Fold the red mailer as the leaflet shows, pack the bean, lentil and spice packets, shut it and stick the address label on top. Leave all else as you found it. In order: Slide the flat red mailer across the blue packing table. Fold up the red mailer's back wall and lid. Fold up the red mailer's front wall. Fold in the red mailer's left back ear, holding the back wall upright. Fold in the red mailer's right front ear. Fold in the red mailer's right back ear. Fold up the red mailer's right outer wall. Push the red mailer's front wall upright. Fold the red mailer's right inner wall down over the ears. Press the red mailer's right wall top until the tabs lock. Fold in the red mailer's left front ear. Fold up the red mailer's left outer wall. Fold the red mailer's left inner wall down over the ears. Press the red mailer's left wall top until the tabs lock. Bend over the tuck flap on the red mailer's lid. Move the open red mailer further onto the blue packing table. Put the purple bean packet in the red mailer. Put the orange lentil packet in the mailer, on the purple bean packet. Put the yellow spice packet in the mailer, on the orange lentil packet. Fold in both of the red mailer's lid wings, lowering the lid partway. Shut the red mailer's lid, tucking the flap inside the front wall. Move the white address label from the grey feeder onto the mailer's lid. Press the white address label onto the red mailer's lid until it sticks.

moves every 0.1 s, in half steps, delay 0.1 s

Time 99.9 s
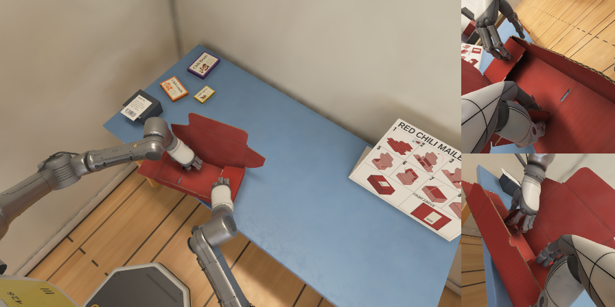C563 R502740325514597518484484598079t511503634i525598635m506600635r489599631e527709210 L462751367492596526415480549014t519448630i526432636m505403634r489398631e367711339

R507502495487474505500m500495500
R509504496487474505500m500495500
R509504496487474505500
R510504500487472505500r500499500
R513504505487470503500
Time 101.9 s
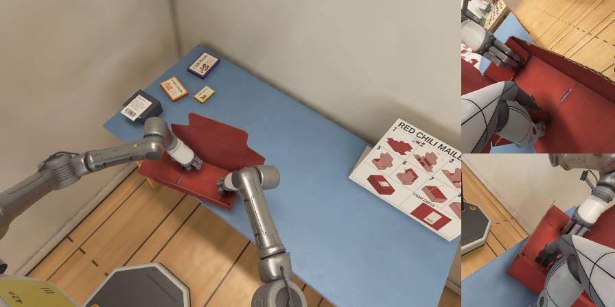C563 R514746331513599495408514536079t511503634i525599635m506599635r489598631e534679242 L462751367492596526415480549014t519448630i526432636m505403634r489398631e367711339

R500502500t500501500m500499500r500499500
R500504502t501504500r500495500
R499506504t501507500m500500501r500492500
R499506504500500500500t502510500r500490500
R500504502t502511500r500501500
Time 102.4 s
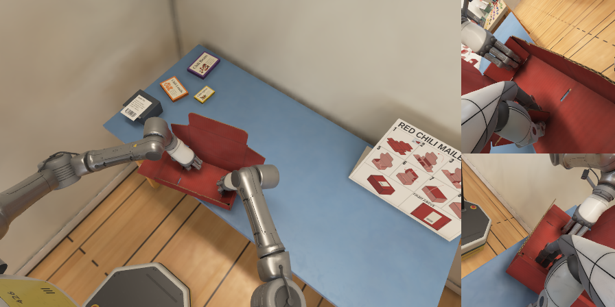C563 R514747331513599495408514536072t512510634i525598635m507599636r489593631e533679243 L462751367492596526415480549014t519448630i526432636m505403634r489398631e367711339

R500504502t502511500
R499504504t502510500
R497504504t499498500i500499500m500500499r499500500
R497504504t499501499i500495500m500498499r500499500
R499504504502500502500t499500499r500499500
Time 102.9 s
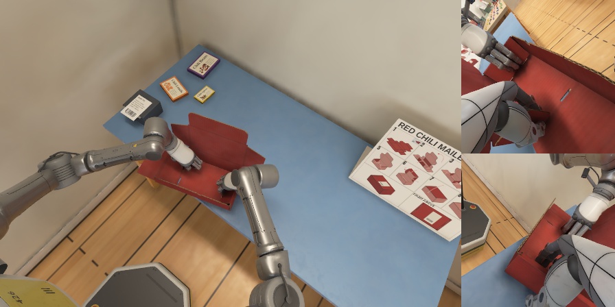C563 R513748332513599495408514536063t513518634i525597635m507598635r489595631e533679244 L462751367492596526415480549014t519448630i526432636m505403634r489398631e367711339

R499504504t500505499i500494500m500497500r500499500
R500506502t500504500m500497500r500499500
R500506502t500504500i499495500m500497500
R499504504t500503500i499495500m500497500r500499500
R499504504t500503500m500497500r500499500
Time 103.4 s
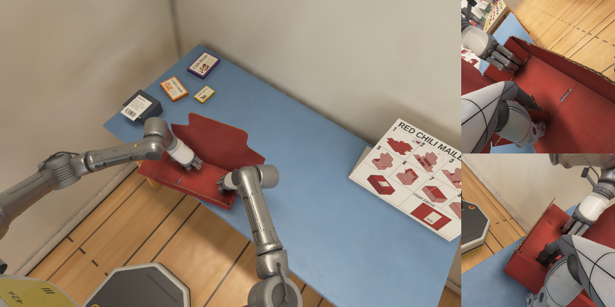C563 R513749333511599496407512536053t514524633i525593635m506594635r489594631e532680244 L462751367492596526415480549014t519448630i526432636m505403634r489398631e367711339

R500504502t500502500i500495500m500497500
R500504502t500502500m500497500r500499500
R499504504t500502500i500496500r500499500
Rt500503500i500496500m500498500
Rt500503500m500498500r500499500
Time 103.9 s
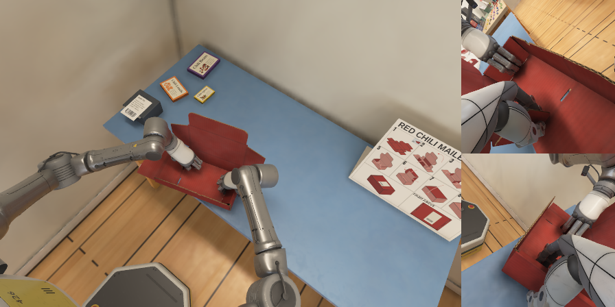C563 R513750334511599496408512536046t515527633i525589635m506590635r489593631e531681245 L462751367492596526415480549014t519448630i526432636m505403634r489398631e367711339

Rt500502500i499496500m500498500
Rt500502500i499496500m500497500r500499500
Rt500502500i499495500r500499500
Rt500502500
Rt500502500i500496500m500498500r500499500
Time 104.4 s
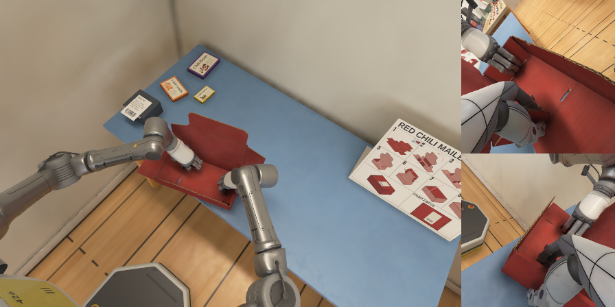C563 R513750334512599496408512536040t515530633i525586635m506587635r489591631e531681245 L462751367492596526415480549014t519448630i526432636m505403634r489398631e367711339

R500502498t500502500i500496500m500498500
R502504498t500502500i500495500m500498500r500499500
R502504498m500498500r500499500
Rt500502500i500496500m500497500
Ri500496500r500499500
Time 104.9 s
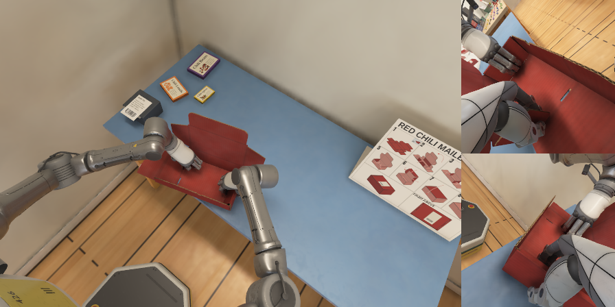C563 R513750334511599496408512536035t516533633i525584636m506585635r489590631e531681245 L462751367492596526415480549014t519448630i526432636m505403634r489398631e367711339

Rt500502500i500496500m500498500
Rt500502499i500495499m500498499r500499500
Rt500503499m500498500
Rt500504499i500495499m500498500r500499500
R500500500t500505499m500498500r500499500
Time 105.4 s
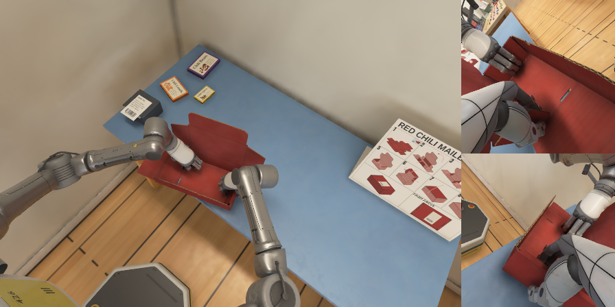C563 R513751334512599496408512536030t516535633i525581635m506582635r489589631e531681245 L462751367492596526415480549014t519448630i526432636m505403634r489398631e367711339

Rt500506499i499495500r500498500
Rt500506498i499494499m500498499
Rt500507498m500497500r500498500
Rt500509498i500493499r500498500
Rt500510497i500493499m500497500r500498500
Rt500511497i499492499m500497499r500498500
Rt500513496i499491499m500496499r500497500
R500500500500500502500t500514495i499490498
R500500498503500507500t500515495i499489498m500495499r500497500
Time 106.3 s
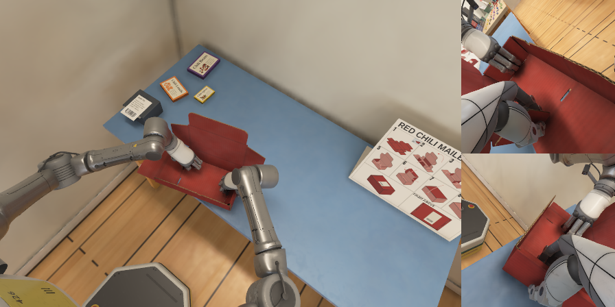C563 R514751334511599496407512536027t516537633i525579635m506580635r489584631e531681245 L462751367492596526415480549014t519448630i526432636m505403634r489398631e367711339

R500500498504500509500t501516495r500497500
R500498500504500509500t501517494i499489498m500495499r500497499
R500498500504500509500t501518494i499488498r500497499
R500498500504500509500t501519493i499488497m500495499r500497500
R500498500504500511500t501520492i499487497m500494498
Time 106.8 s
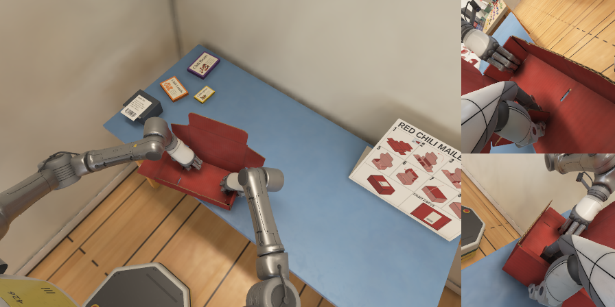C563 R514750333502600500407502536024t517538633i525577635m506578635r489579631e531683243 L462751367492596526415480549014t519448630i526432636m505403634r489398631e367711339

R500498500504500511500t501521492i499486497r500498500
R500498500504500509500t501522491r500497500
R500498500504500509500t501523491i499486497m500494499r500497499
R500498500502500511500t501524490i499485496r500497500
R500498500502500511500t501525490i499484496m500493499r500497500
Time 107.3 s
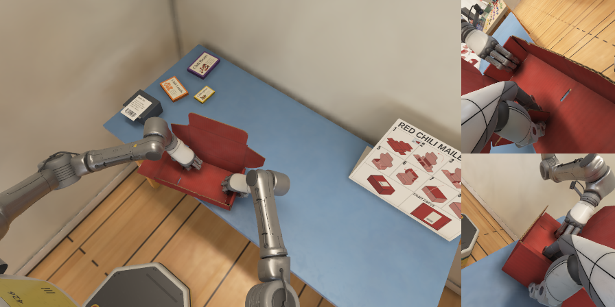C563 R514750333493600503407492536021t517539633i525576635m507577635r489576631e531685242 L462751367492596526415480549014t519448630i526432636m505403634r489398631e366711339

R498498500504500509500t501526489i499484495m499493498r500497500
Rt501526488i498484495m499493497r500496499
Rt501527488i498484495m500493498r500496499
Rt501527487m500494498r500496499
Rt501528487i499485496
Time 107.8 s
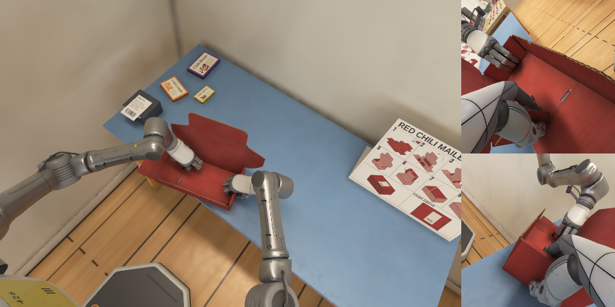C563 R515750333489599505408488536013t517542632i525571634m506572634r489572630e531686241 L462751367492596527415480549014t519448630i526432636m505403634r489398631e366711339

Rt501529486i499485495m500495498r500497500
Rt501526488i499487496m500496499
R491496504499500496500t500510496i499496499m500499500r500499500e500492510
R489496506496500491500t500499500i499502500m500502500r500502500e501486513
R489496506494500489500t500498500
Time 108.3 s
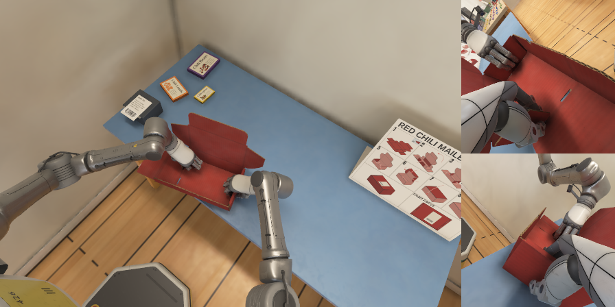C563 R514750333492600503407491537012t517541632i525569634m506570633r489570630e532684242 L462751367492596527415480549014t519448630i526432636m505403634r489398631e366711339

R491496506496500489500i500503500m500503500r500503500
R493498505496500489500t500501499i500503500r500502500
R495498503495500487500t500502499i500503501m500503501r500503500
R495498503495500487500t500500499i500504501m500504501r500504500
R495498503495500487500i500502500m500502500r500502500
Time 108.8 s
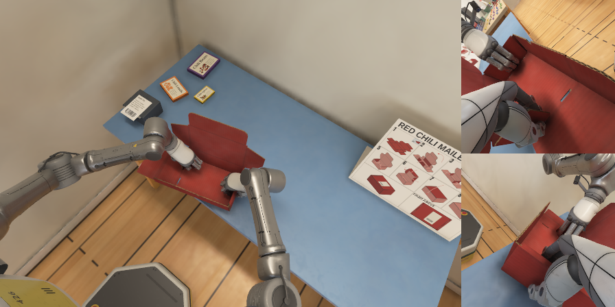C563 R513750334503600499407503537022t516536633i524574635m507575634r489575630e532682243 L462751367492596526415480549014t519448630i526432636m505403634r489398631e366711339

R495498503495500487500
R496498501496500489500t501502499i500498500m500498500r500499500
R496498501497500493500t501503498i500498500m500498500
Rr500499500
Rt501504499
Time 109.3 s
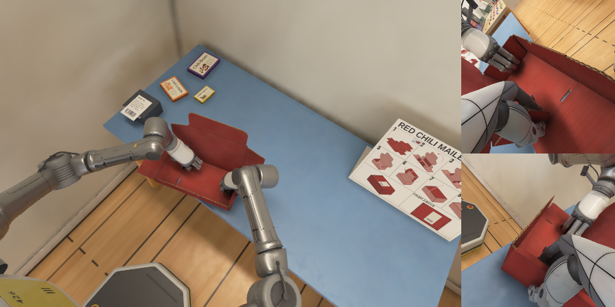C563 R513750334511599496408512537022t516535632i524573634m506573634r489575630e532680245 L462751367492596526415480549014t519448630i526432636m505403634r489398631e366711339

Rt501505499
Rt499494502i500502501m500502502r500501501
R500500500t499492502i500499501m500499502r500498501
R500502498i500498501m500498501r500497501
R502504498i500496500m500495500r500495500
Ri500495500m500495500r500495500
R500502500i500495500m500495500r500495500
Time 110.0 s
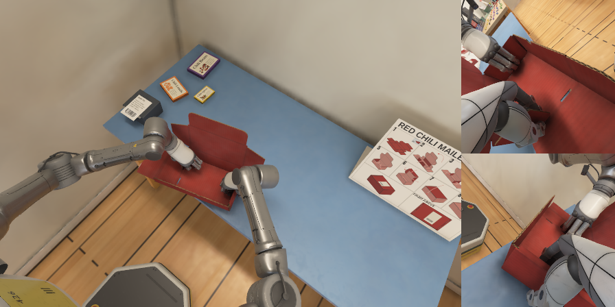C563 R513750334511599496408512537027t515527634i524570635m506570635r489570631e532681245 L462751367492596526415480549014t519448630i526432636m505403634r489398631e366711339

Ri500495500m500495500r500495500
Ri500495500m500495500r500495500
Ri500495500m500495500r500495500
Rt500501500i500499500m500499500r500495500
Rt501510498i499495498m500498498r500496500
